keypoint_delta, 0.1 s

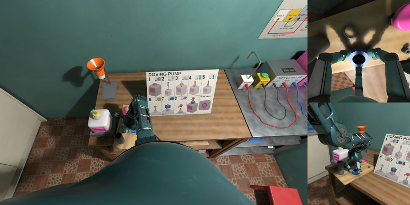R -125 850 342, 0 100 0, 77 0 63, 45, tips 0 -30 152, 27 16 151, -27 16 152. Base. Head 8 58. Camera 878, 0 85 53, 100 0 0

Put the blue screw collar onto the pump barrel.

R500485500510499509487499491t500513496i485492494m516491494
